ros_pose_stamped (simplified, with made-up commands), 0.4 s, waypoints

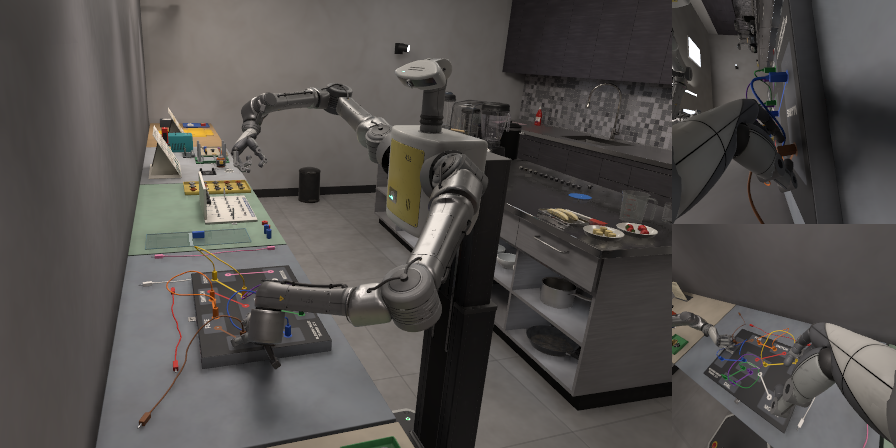R 494 -364 388, -38 56 -74, 93 24 -29, 18, tips 16 26 122, 17 75 124, 7 47 80, -11 44 71. L 605 113 52, 55 -58 -60, 69 72 -7, 17, tips 16 -28 122, 17 -74 124, 7 -47 77, -11 -43 71. Base. Camera 749 1284 759, -30 -90 -32, -95 30 4
right_pose: {position: {x: 0.4941, y: -0.3643, z: 0.3884}, orientation: {x: -0.608, y: -0.706, z: -0.098, w: 0.350}}
right_gripper: {position: 0.0184}
right_thumb: {thumb_x: 0.0157, thumb_y: 0.0263, thumb_z: 0.1221}
right_index: {index_x: 0.0175, index_y: 0.0751, index_z: 0.1240}
right_middle: {middle_x: 0.0071, middle_y: 0.0468, middle_z: 0.0797}
right_ring: {ring_x: -0.0112, ring_y: 0.0438, ring_z: 0.0713}
left_pose: {position: {x: 0.6050, y: 0.1130, z: 0.0521}, orientation: {x: 0.319, y: 0.836, z: -0.194, w: 0.401}}
left_gripper: {position: 0.0165}
left_thumb: {thumb_x: 0.0159, thumb_y: -0.0277, thumb_z: 0.1221}
left_index: {index_x: 0.0173, index_y: -0.0742, index_z: 0.1236}
left_middle: {middle_x: 0.0070, middle_y: -0.0467, middle_z: 0.0769}
left_ring: {ring_x: -0.0108, ring_y: -0.0432, ring_z: 0.0706}
base: {forward: 0.0000, left: 0.0000, turn_left: 0.000}

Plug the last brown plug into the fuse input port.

right_pose: {position: {x: 0.5706, y: -0.3443, z: 0.3546}, orientation: {x: -0.666, y: -0.659, z: -0.152, w: 0.314}}
right_gripper: {position: 0.0186}
right_thumb: {thumb_x: 0.0161, thumb_y: 0.0260, thumb_z: 0.1222}
right_middle: {middle_x: 0.0071, middle_y: 0.0468, middle_z: 0.0791}
right_ring: {ring_x: -0.0108, ring_y: 0.0435, ring_z: 0.0706}
left_pose: {position: {x: 0.5714, y: 0.1506, z: 0.1889}, orientation: {x: 0.312, y: 0.842, z: -0.185, w: 0.399}}
left_gripper: {position: 0.0149}
left_thumb: {thumb_x: 0.0160, thumb_y: -0.0294, thumb_z: 0.1221}
left_index: {index_x: 0.0173, index_y: -0.0722, index_z: 0.1236}
left_middle: {middle_x: 0.0071, middle_y: -0.0466, middle_z: 0.0798}
left_ring: {ring_x: -0.0108, ring_y: -0.0431, ring_z: 0.0715}
base: {forward: 0.0000, left: -0.0001, turn_left: 0.000}
